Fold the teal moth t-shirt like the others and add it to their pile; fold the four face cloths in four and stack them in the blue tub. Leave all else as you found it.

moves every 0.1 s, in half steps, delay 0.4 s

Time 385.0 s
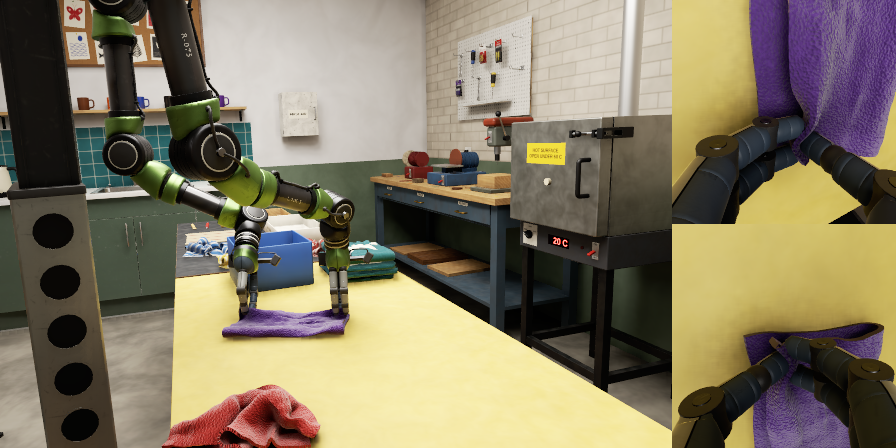C510 R497599531502594467495467406000t500496645i512508647m488510646e439504479 L441599537501594467495467406000t500519643i512505643m488505644e369505565

R501498506t500492498i500506498m500506499 L501498506t500503500i500480502m500481502
R500498507t500478500i500519500m500518500 L500498507t500514502i500466503m500466503
R500498507t500474501i500522501m500520501 L500498507t500518503i500468503m500468503
R500498507t500478501i500518501 L500498507i500475501m500475501
R500498507t500490500i500508500m500507500 L501498506t500506501i500486500m500486500
R500498507t500498500i500502500m500502500 L498498506i500493500m500493500
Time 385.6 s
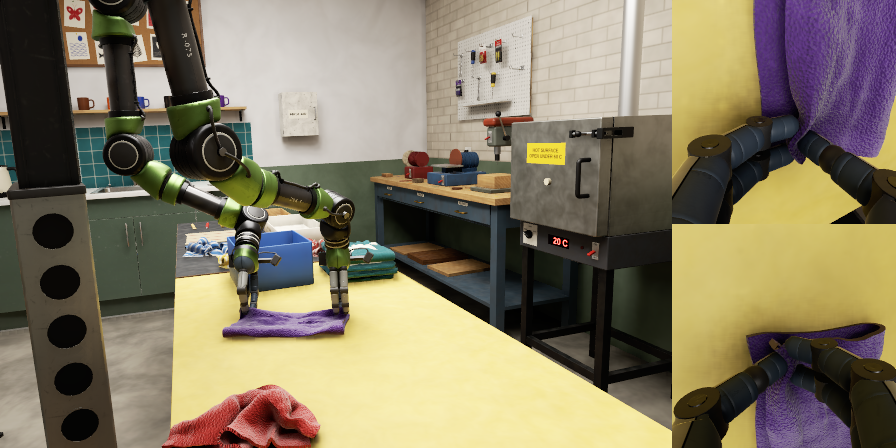C510 R498599532502594467495467406001t500493644i512510645m488512645e439504480 L442599538501594467495467406005t500519643i512497644m488497644e370505565

R500500507 L498500506
R500498507 L498500506
R500498507 L500500507
R500498507 L501498506
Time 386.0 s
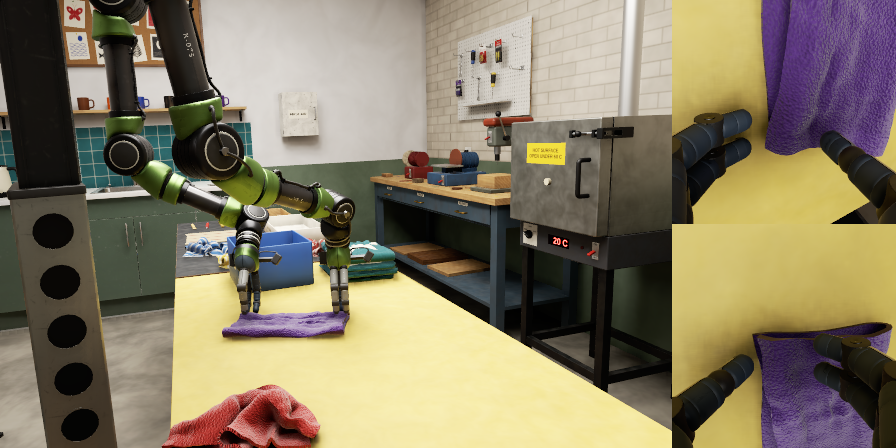C510 R498599533502594467495467406043t500469645i512530647m488529647e440504480 L442599539501594467495467406051t500535646i512468646m488468647e370505565

R501498506 L501498506
R501498506 L501498506
R501498506 L500498507
R499498509 L500498507
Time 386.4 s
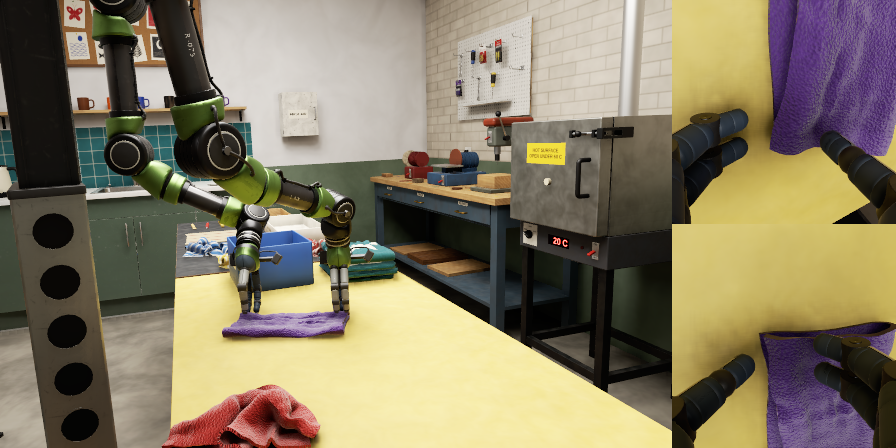C510 R498599535502594467495467406042t500470645i512529647m488529647e440504481 L442599540501594467495467406052t500535646i512466647m488466647e370505565

R500492517504500501500 L500492514504500498500
R499482526510500500500 L500484524510500500500
R499464533518502498500 L498466530518500498500
R497450532526502498500 L498448530526500498500
